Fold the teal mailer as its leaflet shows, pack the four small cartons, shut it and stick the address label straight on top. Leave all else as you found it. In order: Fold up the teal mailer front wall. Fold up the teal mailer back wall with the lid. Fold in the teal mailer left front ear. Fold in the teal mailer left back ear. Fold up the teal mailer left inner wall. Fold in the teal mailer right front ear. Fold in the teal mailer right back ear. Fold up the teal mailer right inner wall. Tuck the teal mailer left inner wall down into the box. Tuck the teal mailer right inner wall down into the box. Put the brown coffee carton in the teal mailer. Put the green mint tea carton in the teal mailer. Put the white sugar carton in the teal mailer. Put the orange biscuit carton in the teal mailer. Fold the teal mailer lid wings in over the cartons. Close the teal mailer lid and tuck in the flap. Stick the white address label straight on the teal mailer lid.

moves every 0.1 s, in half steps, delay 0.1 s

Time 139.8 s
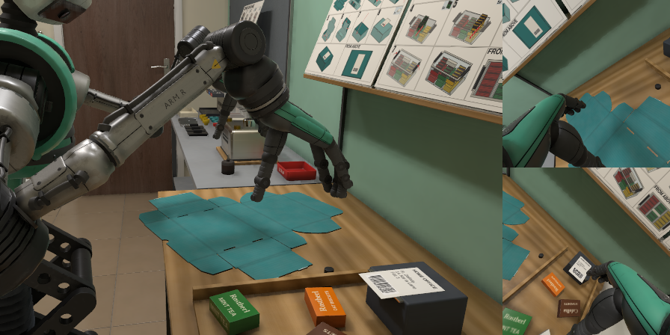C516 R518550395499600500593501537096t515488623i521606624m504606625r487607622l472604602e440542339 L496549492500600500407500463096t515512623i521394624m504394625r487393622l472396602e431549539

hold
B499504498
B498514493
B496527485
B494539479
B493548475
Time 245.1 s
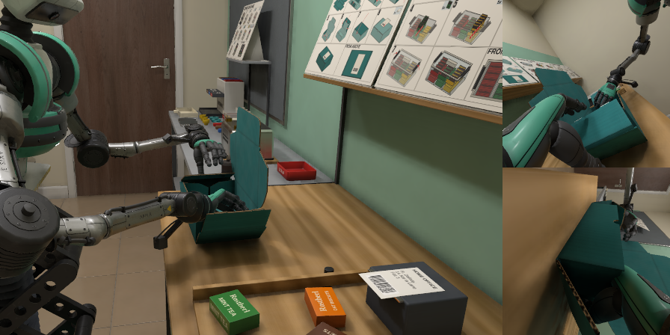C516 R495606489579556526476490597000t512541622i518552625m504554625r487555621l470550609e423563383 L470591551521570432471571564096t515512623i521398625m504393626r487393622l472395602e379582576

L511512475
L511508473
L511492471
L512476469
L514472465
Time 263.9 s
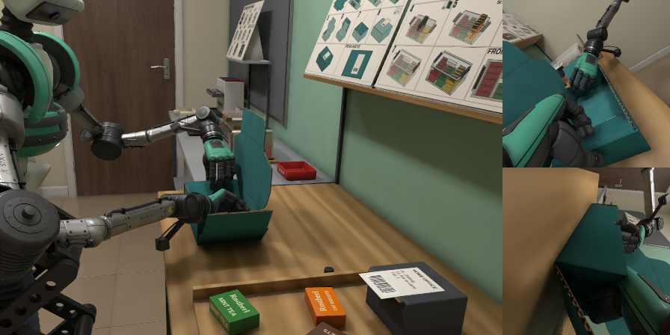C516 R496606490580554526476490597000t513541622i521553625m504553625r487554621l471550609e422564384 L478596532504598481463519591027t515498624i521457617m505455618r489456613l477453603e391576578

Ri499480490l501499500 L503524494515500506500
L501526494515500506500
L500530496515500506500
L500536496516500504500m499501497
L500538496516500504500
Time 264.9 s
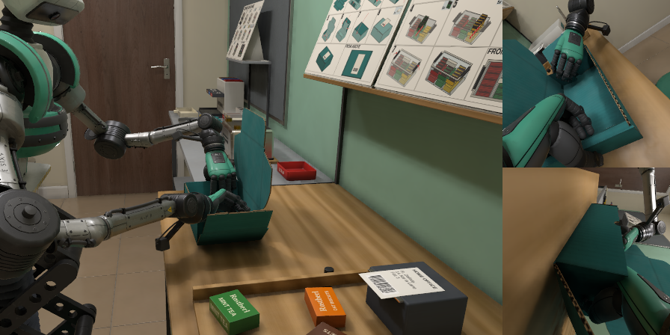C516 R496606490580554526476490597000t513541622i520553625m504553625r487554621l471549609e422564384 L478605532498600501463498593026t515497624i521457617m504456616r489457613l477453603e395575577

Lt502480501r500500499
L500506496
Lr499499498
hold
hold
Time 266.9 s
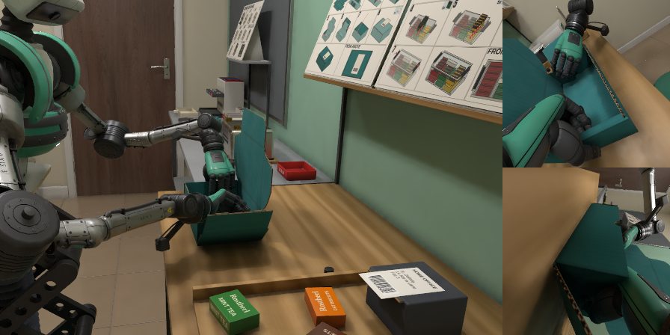C516 R496606489580554526476490597000t512541622i520553625m504553625r488554621l471549609e422564384 L477606534498600501464499593014t515485626i521457617m504455617r490457613l477453603e394575578

L495502509498500500500t502487499r499499499
L495502509t502486499
L495500509498498500500t502486499i499500500m501501498r500502498
L495500509t502487499r501504498
L497500510498500500500
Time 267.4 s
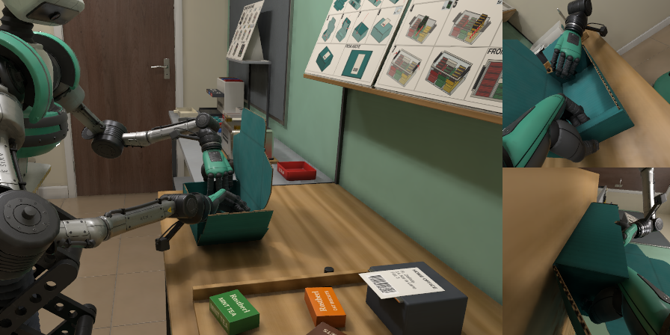C516 R496606490580554526476490596000t512541622i520553625m504553625r488554622l471549609e422564384 L475606536498600499463500593006t516476626i520456618m505454617r488454613l477453603e392575579

L499500512498500500500t502488498m500502499r501504499l500501499
L498500514i500504499m500504499r501507498l500502498
L498500514i500506498m500505498l501504497
Li500507496m500507496r501508496l501505497
Li500508495m499508495r501510494l502505497
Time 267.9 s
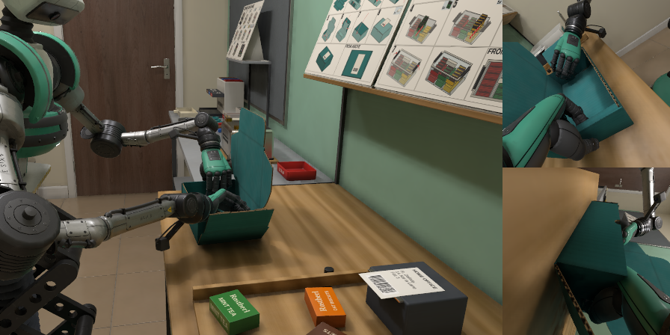C516 R496606490580554526476490597000t512541622i520552625m504553625r488555622l471549609e422564384 L474605537499600498464501593005t517475626i520456619m506454617r489454615l477453602e390575580

Lt501488498m498508494r501509493l502504498
hold
hold
L498504502506492501500
L492508497512488503500
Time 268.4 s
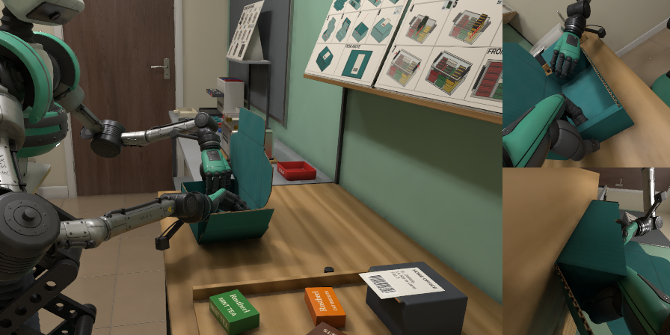C516 R496606490580554525476490597000t512540623i520552625m504553625r488555622l471549609e422565384 L474605537498600499464501593005t517477626i520458618m505457616r489456613l479456601e390575580

L492510497514492504500
L496512498512496503500i501497501m500497501r499499500l498496502
L500510500508498503500i501495502m500495502r499498501l496492504
Ri500483492 Li501493503m500493503r499497501
Li502494502r500499501l499499501
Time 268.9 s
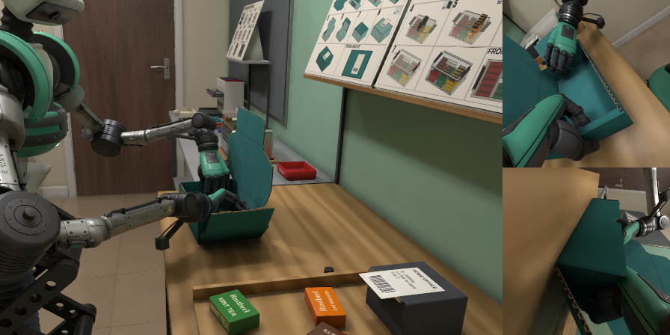C516 R496606490580554525476490597000t512540623i520552625m504553625r488555622l471549609e422564384 L472606537496600508460490591006t516476626i520456618m505454616r488455613l476451603e391575580

Li501500500m499500500r501502500l501503499
Lt498490499i500489506m499491508r499487508l497493505
L500506500i499491506m499493508l497495505
L500506502t499491498i499493505m500495506
L499504506502500500500i500502501m500497501l499501501
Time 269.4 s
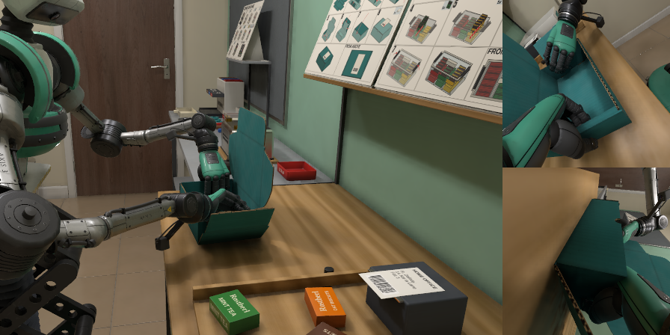C516 R496606490580554526476490597000t511540623i519552625m504553625r488555622l470549609e422564384 L472607538495600508460491591014t515473626i521444625m504444625r487442621l473445609e391575581

L499504508i500505500l500499500
L499504508504500502500i500506500
L499504508506500503500t500491498i500501499m500502500l500501500
L500504504508500503500t501489498i500502498m500504500r500501500l500501500
L500504502508500503500i499503497
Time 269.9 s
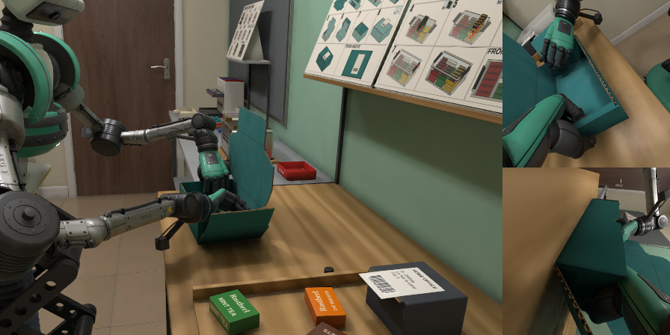C516 R496606490580554525476490597000t511540623i519552625m504553625r488555622l470549609e422564384 L472607539495599512461487591007t515467624i521446626m504443625r487441621l473445609e390574581

Rt506526488i501484492 Li499505498l500502499
L502504502m500502499
Lt500493498
Ri503487494 Ll500501500
hold
hold
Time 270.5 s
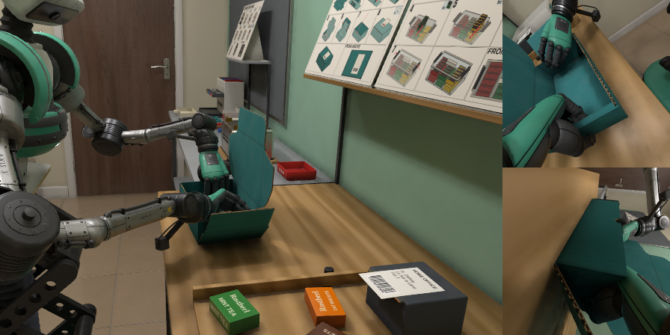C516 R496606490580554525476490597000t511540623i517552624m504553625r488555622l470549609e422564384 L472608539494599514461484591006t515466625i521445625m504444626r487442621l472445609e391574581

Rt506525488i500483492r500498499 Lt499501500i500498500m500498500r500498500l499499500
Lt499503500
R502514496i499481491 Ll499499500
Ri496479489 Li499498500m501498500r501498500l499499500
Lt500499500l499499500
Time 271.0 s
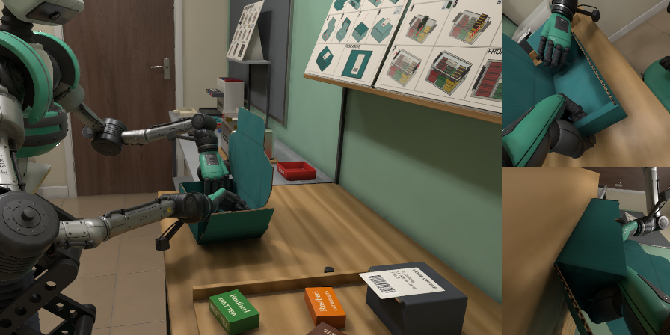C516 R496605490581553526476490597000t513540623i523552625m504553625r488555622l471549609e422565384 L472608540494599514461484591010t514468625i521443626m504442626r487440621l472443609e391574581

Ri499483491 Li499498500m500498500r500498500l499499500
Li500498500r500498500l499499500
Lm499498500l499499500
Ri498481491 Li501498500r500498500l499499500
Lm500498500r500498500l499499500
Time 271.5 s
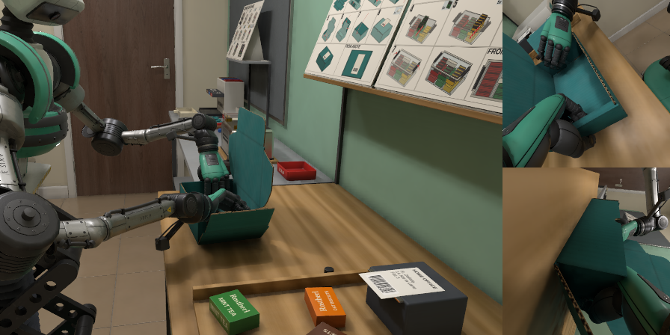C516 R496605490581553526476490597000t512541623i522552625m504553625r488555622l471549609e422565384 L472608540493599514461484591012t514467625i520440626m504439626r488437621l471441610e391574581

Li500498500m500498500l499499500
Ri499482491 Li500498500m500498500l499499500
Ll499499500
Li500498500l499499500
L500500500l499499500
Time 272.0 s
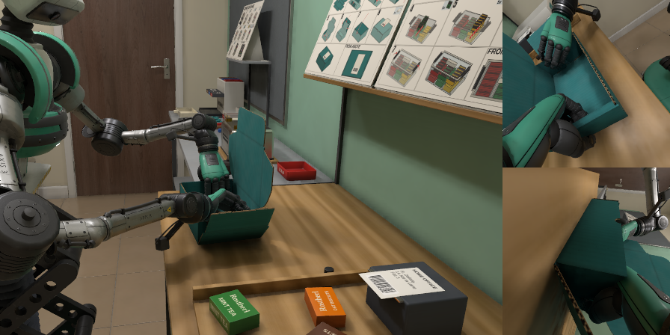C516 R496605490581554526476490597000t512541623i520552625m504553625r488555622l471549609e422564384 L472608540493599514461484591015t514467625i520437626m504436626r488435621l470439610e391574581

L498500500l499499500
Ll499499500
Ll500499500
Lm500502500l500498500
Lm501502499
L500498500501498494500t501494500i501506500m500501500r500505500l503508499
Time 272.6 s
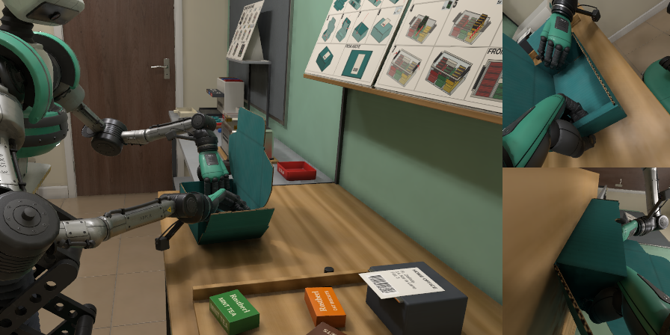C516 R496605490581553526476490597000t512541623i520552625m504553625r488555622l471549609e422564384 L471608540493599514461484591016t514467625i520436626m504435626r488435621l469436610e391574581

L500496502500498480500
L498492504500500470500i500506500m500501500r499500500
L496492504498500466500t500500499i500507499r500497500l502500500
L498492502498502466500i500506499
L500494502498502468500t500495498i500502499m500502499r500501500l501502499
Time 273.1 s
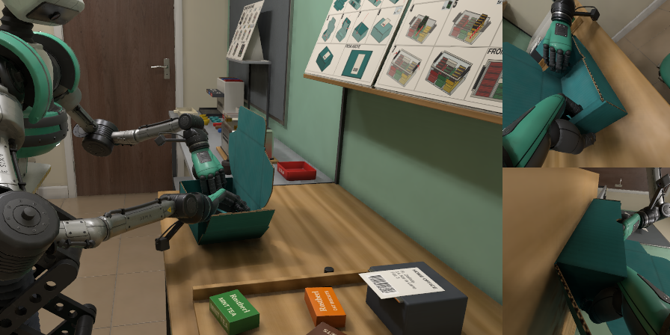C516 R496605490581553526476490596000t512541623i520552625m504553625r488555622l471549609e422564384 L471606540514598514458494591010t515464625i521443626m504437626r487436622l472440610e383575584

L502494504498502468500t500490498i499502499m500503499r500501500
L502496504498504466500t501488497i499504498l499502499
L504498504500506466500r500501500
L504498504500506466500
L504498504498506466500t500491497
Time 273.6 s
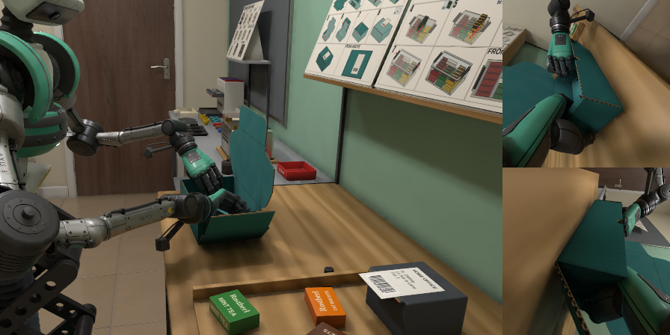C516 R496605490581553526476490596000t512541623i520552625m504553625r488555622l471549609e422564384 L472605540542590511462506592006t516462624i521443626m504439625r488437622l471437610e370576587

L504498504498506466500r500501500l501504499e452502498
L505498505500506466500
L505498505500506466500
L504500504499506472500
L504500504498504482500t498490497i500504499r500501499
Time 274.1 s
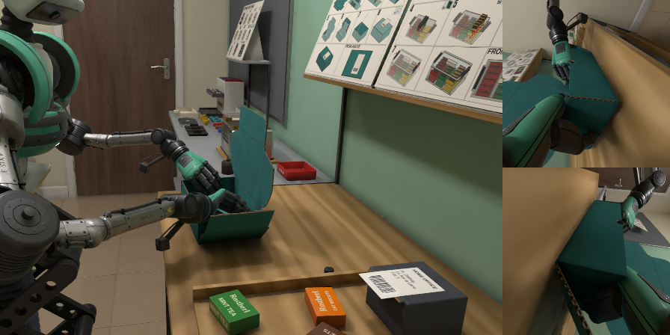C516 R496605490581553526476490596000t512541623i520552625m504553625r488555622l471549609e422564384 L474604541566575508471516594007t517463625i521443625m504439625r487438622l473437610e359576588

Rt507526487i499483491 Lt497490497
hold
hold
Ri498481490 L502506500t497487496i499506498m500501499l499505499
L500512500t497486495
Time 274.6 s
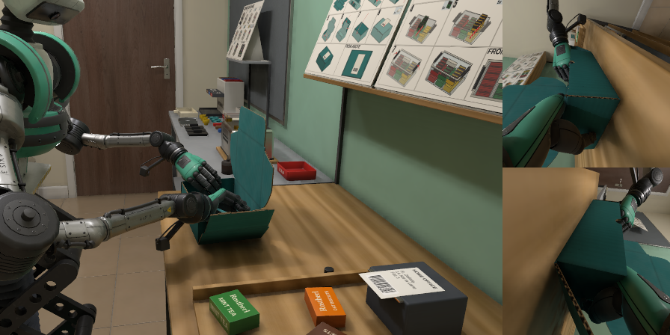C516 R496605490581553526476490597000t513541623i522552625m504553625r488555622l471549609e422565384 L474604541569572507472517595007t517463625i521443626m504439625r487438621l473437610e357575588

L500516500
Ri500483492 L500516500m500501500l499505499
Ri500484493 L500518500500500498500
hold
Ri499482492
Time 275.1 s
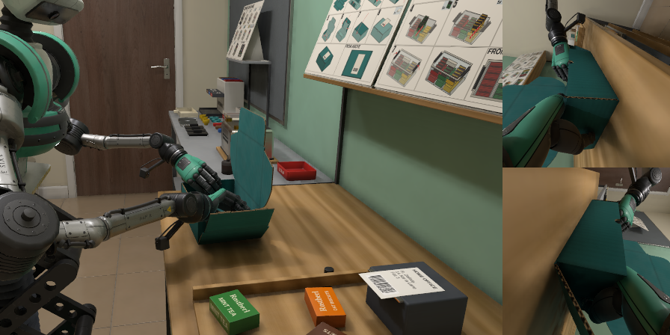C516 R496605490581553525476490597000t513541623i523552625m504553625r488555622l471549609e422565384 L474606541569572507471517594006t515463625i521443625m504440624r487438621l472437610e357576588

Ri493478488 Lt500486496
hold
Ri496481490l501500500
Ri498482491l502500500 L502516502
L502520502l499505499
L502526502i500506498
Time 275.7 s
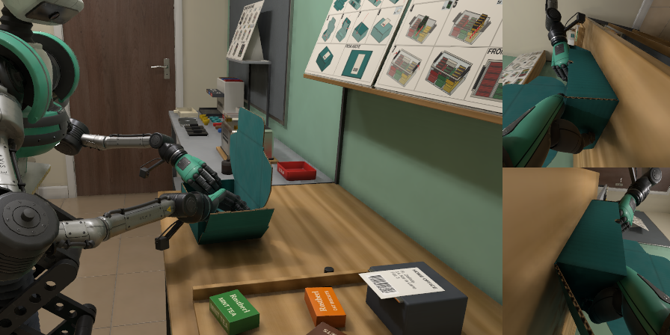C516 R496606490581554525477490597000t513540623i522552625m504553625r488555622l471549609e422565384 L474606541568573507471517594006t515463625i521443625m504440624r487438621l472437610e357576588

Ri500484492l503499499 L500534502t501485495i500507498l501504499
L500538502
R504502500500500500500t506526487i501486493 L504502500500500500500
Ri503488495 Ll501503499
hold
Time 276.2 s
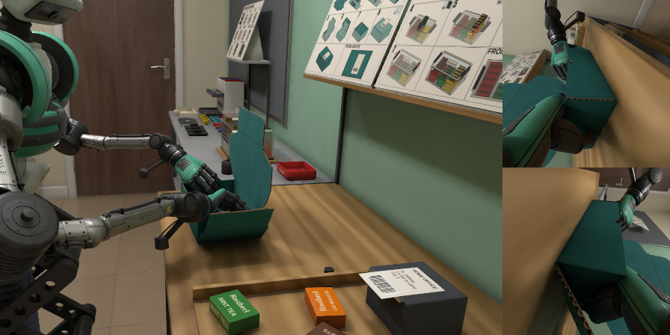C516 R496606490580555524477491597000t512541623i517552625m504553625r488555622l471549609e422565385 L474606541567574508470516594005t514462625i521443626m504440625r487438621l472436610e358576587

Ri502486494l503500500 Lt502486495
Rt505525488i501483493 Ll499502500
R500504500 L498502500t502487495i499507497
R500506500i503485494 L498502500t501494499i500503499m500501500r500501500l500501500
R500510500 L498500500t500501500i500499500m500499500r500499500l501500500
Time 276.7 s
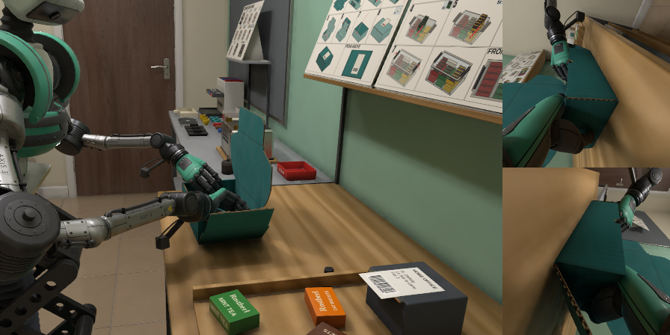C516 R496605490580554525477491597000t513541622i516553625m504554625r488555622l472550609e422565384 L474606541568573508471517594006t514462625i521443626m504440625r487437621l472435610e358576588

R500512500 Lt500501500l501499500
Rt504525488i497480490 Lt500502500i500498500m500498500r500498500l500498500
Ri495479489l501500500 L500500500t500502500i500498500m500497500r500497500
Lt500503500i500496500m500496500r500496500l499496500
Ri498482491 Lt500507499i500494499m500494500r500494500l500495499
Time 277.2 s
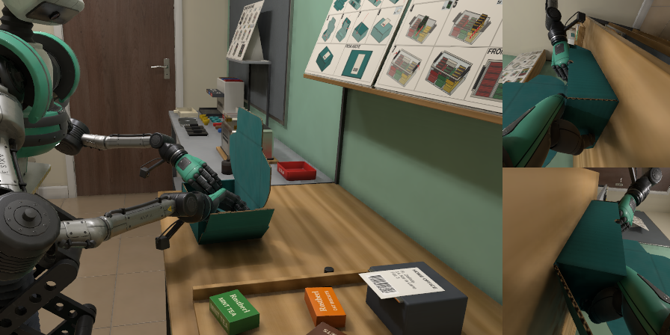C516 R496606490580554525477490597000t513541623i521552625m504553625r488555622l472549609e422565384 L474606541568573508471517594011t514465625i521440626m504437625r487435621l473434610e357576588

Lm500496500r500496500l500498499
Li500498499m500499500r500499500l500501500
Lt501502500m500502500r500502500l500503500
Lt501500500m500503500r500504500
Ri498481490l503500499 L504488500499500510500
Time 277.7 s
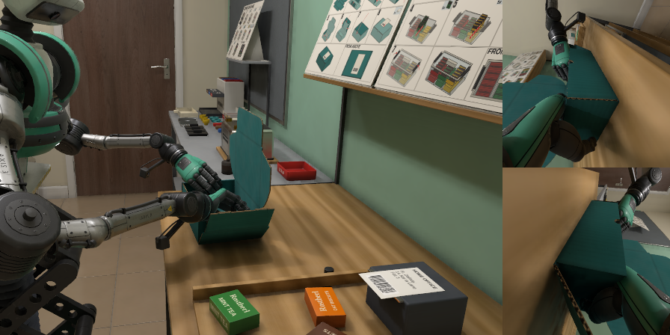C516 R496606490580554525476490597000t513541623i522552625m504553625r488555622l472549609e422565384 L474606541568573508471518594022t514471624i521435625m504433625r487431621l473431609e357576588

L506472499495502524500
L506460499494500532500
Ri500484492l503501500 L504460498494500534500
L502462498496498534500
L500466500496498536500
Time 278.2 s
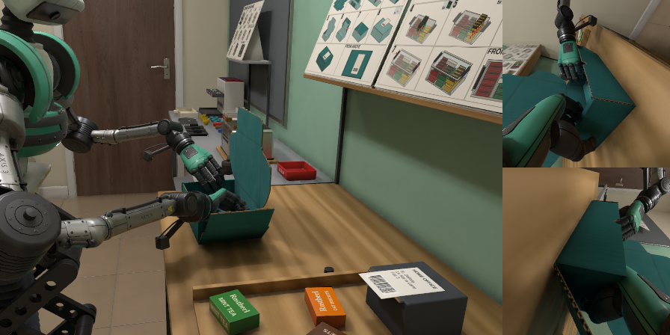C516 R496606490580555525476490597000t513541623i519552625m504553625r488555622l472550608e422565384 L474600541553585505468515594021t515471624i521435625m504435625r487434621l473433609e366574589

Rt504525488i499482491l502501500 L500468500496496536500
L500468498496498536500
L500470498496498534500
Ri500484493 L500474500496498534500
L502478500496500534500
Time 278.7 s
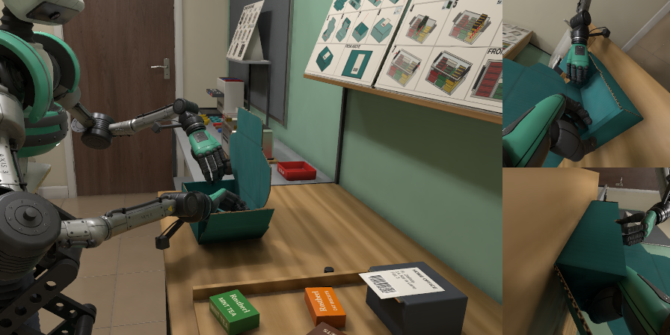C516 R496606490580555525477490597000t512541622i519553625m504553625r488555622l472551608e422565384 L473592541525597503463507593021t515471624i521435625m504435625r487434621l473433609e380571590

L504480500494500536500
Ri503486494l503501500 L502484500495500526500
hold
hold
Ri501484493m501491496l502501500
